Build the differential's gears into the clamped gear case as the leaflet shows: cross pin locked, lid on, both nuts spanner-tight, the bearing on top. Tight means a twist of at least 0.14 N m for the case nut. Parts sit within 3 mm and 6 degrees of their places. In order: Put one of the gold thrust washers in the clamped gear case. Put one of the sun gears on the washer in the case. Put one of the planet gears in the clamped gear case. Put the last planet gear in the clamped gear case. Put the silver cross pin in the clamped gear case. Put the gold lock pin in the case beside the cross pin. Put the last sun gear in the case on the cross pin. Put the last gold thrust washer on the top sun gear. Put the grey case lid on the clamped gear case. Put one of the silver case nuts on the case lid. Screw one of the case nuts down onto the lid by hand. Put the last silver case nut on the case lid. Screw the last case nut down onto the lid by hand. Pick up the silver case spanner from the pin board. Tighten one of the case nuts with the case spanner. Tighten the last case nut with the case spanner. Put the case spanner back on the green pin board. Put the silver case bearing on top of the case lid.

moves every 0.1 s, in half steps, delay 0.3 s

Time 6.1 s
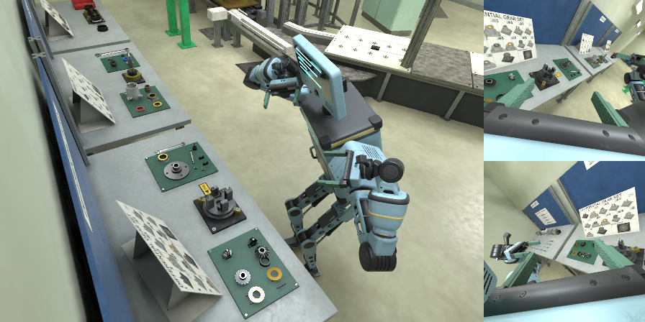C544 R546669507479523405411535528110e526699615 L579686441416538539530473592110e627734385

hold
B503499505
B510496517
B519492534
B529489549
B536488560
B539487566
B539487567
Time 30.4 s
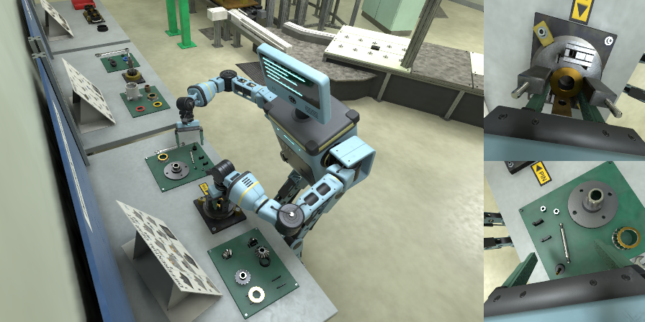C544 R448768554513588455404500472110e492717637 L493770463498600503586500550055e555727415

L500500500500500500510
L500500500500500500506
hold
hold
L500502498
L505504492
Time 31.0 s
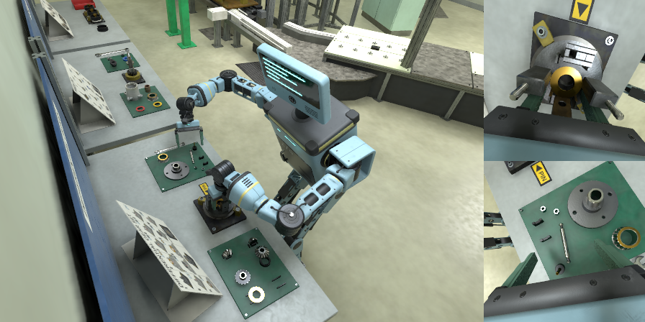C544 R448768554513588455404500472110e492717637 L493770463498600503586500550061e555728415

L509508489
L507506490
hold
hold
L500500500500500500491
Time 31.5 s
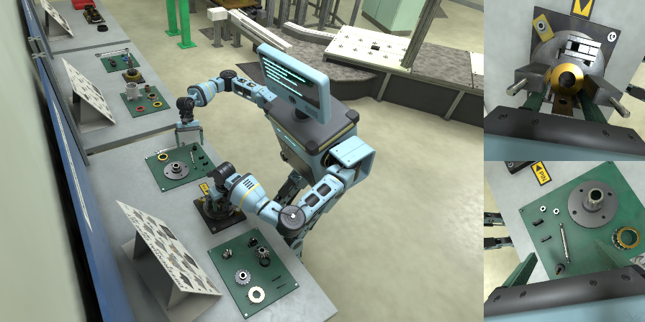C544 R448768554513588455404500472110e492717637 L494771461498600503586500550061e556728414

L500500500
hold
hold
hold
L498500504
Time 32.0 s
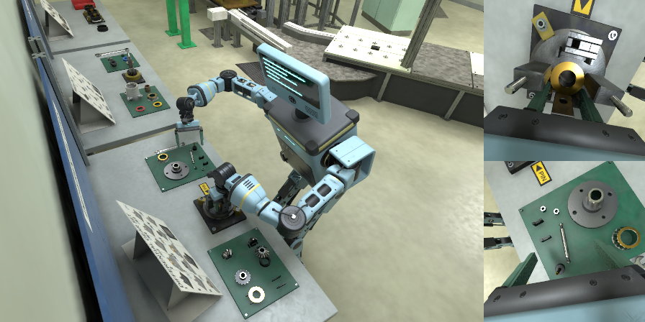C544 R448768554513588455404500472110e492717637 L494771461498600503586500550052e556728413

L496500506
L495500508
L495500508
hold
hold
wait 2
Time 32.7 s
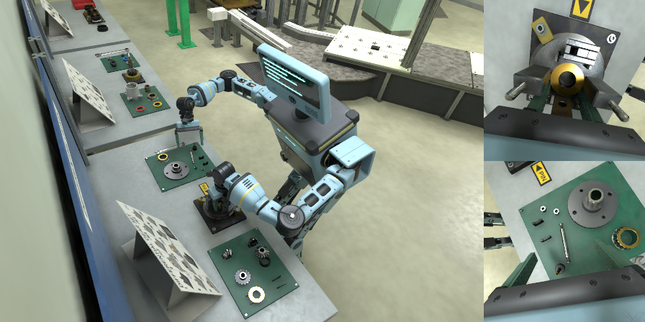C544 R448768554513588455404500472110e492717637 L493771463498600503586500550052e555728414

hold
L500476500
L500450500
L500438500e492460497
L500438502e494446496
L500438500e496440496
L502440496e502438494
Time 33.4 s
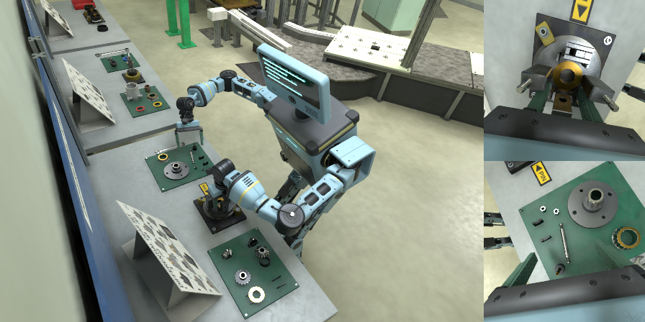C544 R448768554513588455404500472110e492717637 L493766462498600503586500550052e554726414

L520462477500502498500e519458479
L537482454498506498503
L555510433498508498500
L563526424496508498505
L568536418496508498500
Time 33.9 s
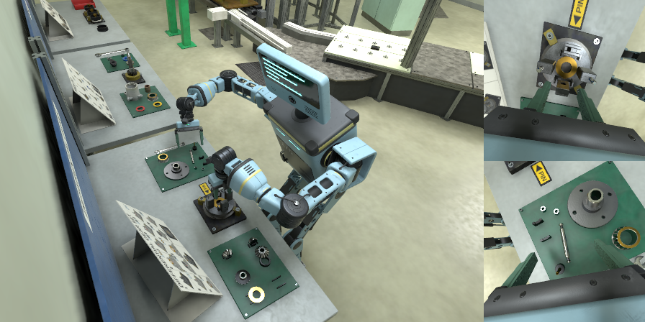C544 R448768555513588455404500472110e492717637 L494751461498600503587500550052e555711412

L567536420496508498500
L568534418496508498500
L568536418494510496504
L568536418494510496500
L567536420496508496500
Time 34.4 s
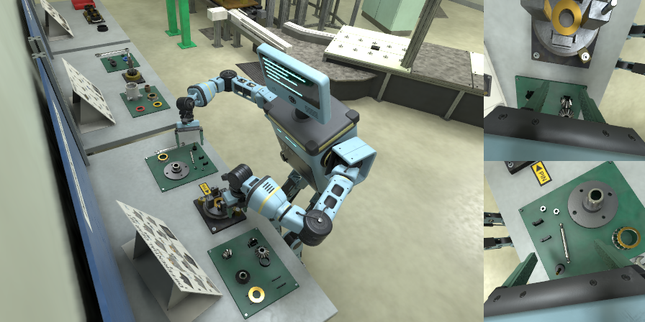C544 R448768554513588455404500472110e492717637 L511757440500600500590500543057e574715397

L565534422496508498500
L561532428496508498503
L546524447496506498500
L528516466496504498500
L513506483
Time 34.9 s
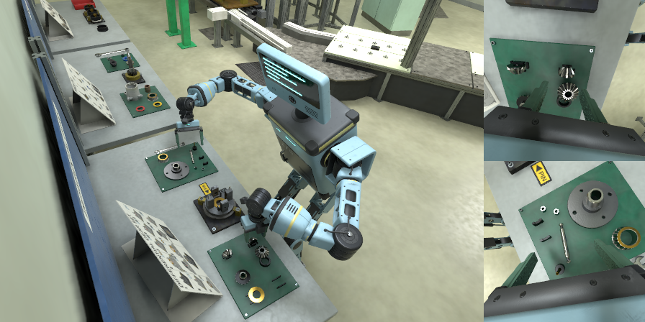C544 R448768554513588455404500472110e492717637 L529767418502600496594500535061e598719388

L504502494
hold
hold
hold
L500526498e500502500
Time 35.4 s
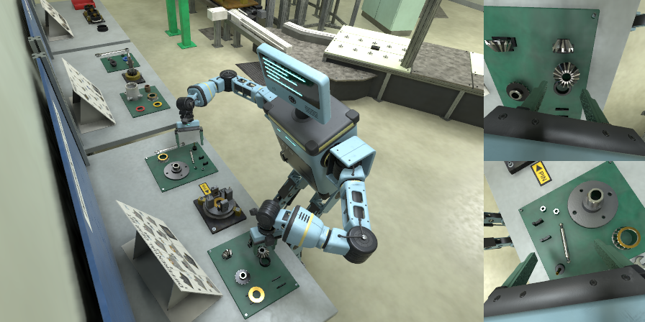C544 R448768554513588455404500472110e492717637 L536771410503600493595499532064e607720387

L502550498
L502548498
L502532498
L500516500
hold
L500500500
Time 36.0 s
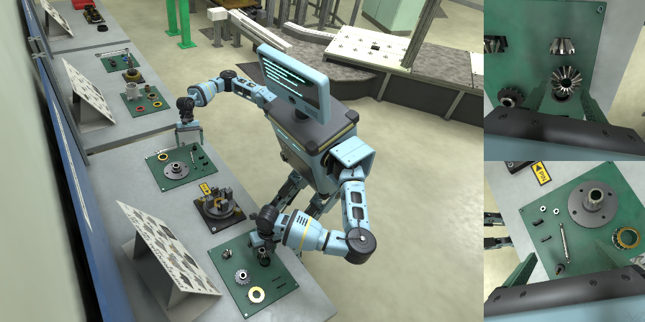C544 R448768554513588455404500472110e492717637 L536778410503600493595499532064e608722387

hold
hold
hold
L500500500500500500487
hold
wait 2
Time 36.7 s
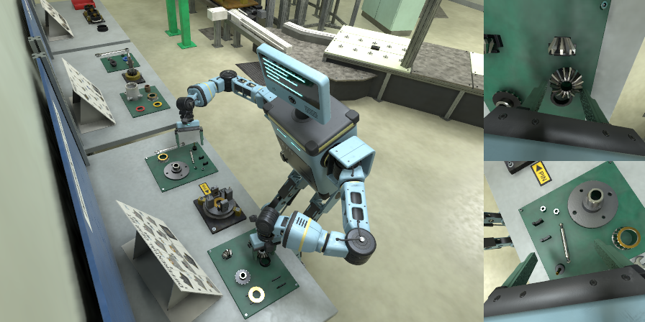C544 R448768554513588455404500472110e492717637 L536780410503600493595499532063e608723387

L500500500500500500493
L500500500500500500504
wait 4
L500488500
L498474504
L485454519500498504500
L467440538499498508500
L450440557499496512500
L437452572499492514500
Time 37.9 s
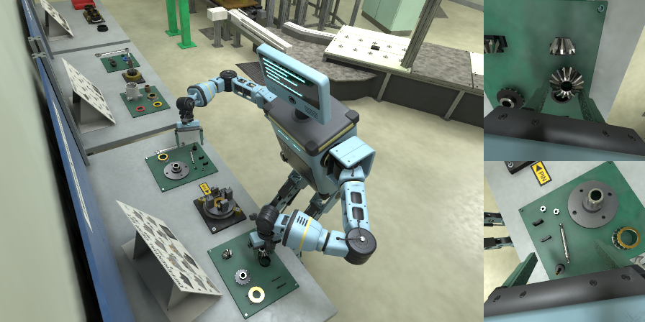C544 R448768554513588455404500472110e492717637 L536777410503600493595500532056e608722387

L433458580497492516500e423486517
L433458580497492518500e422482521
L433456580497492520500e422484527
L433458580499492518500e422486533
L433458580499492518500e421482539
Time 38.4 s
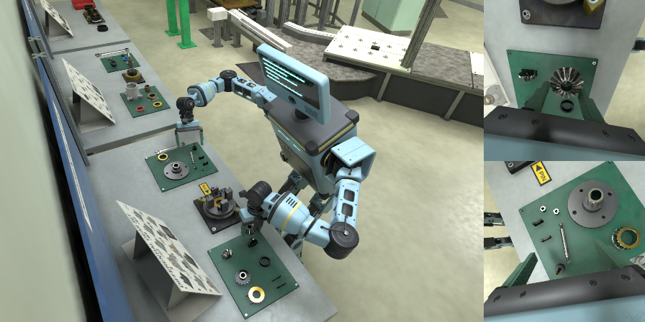C544 R448768554513588455404500472110e492717637 L521763428491599491592512538056e593718389

L433460580497492518500
L430464582497492518500
L435472578499494518500
L448492563499494516500
L463510546499496512500
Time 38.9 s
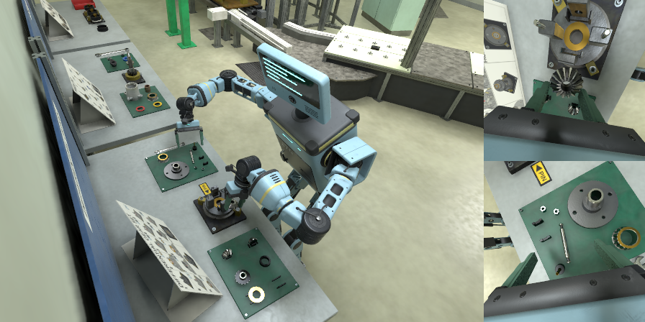C544 R448768554513588455404500472110e492717637 L503752450475596487585528544056e571714399

L480512523
L493502508500500502500
L500498500
hold
hold
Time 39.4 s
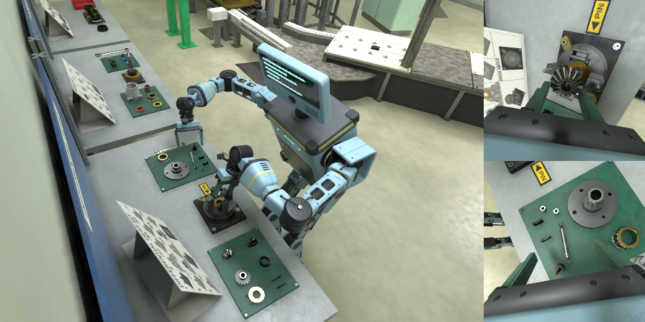C544 R448768554513588455404500472110e492717637 L492752462467593485580536547056e557713410

hold
L502510500
L502524500498500500500
L502532500
L502532502500500498500
L502530500507500492500
L500524500511500483500
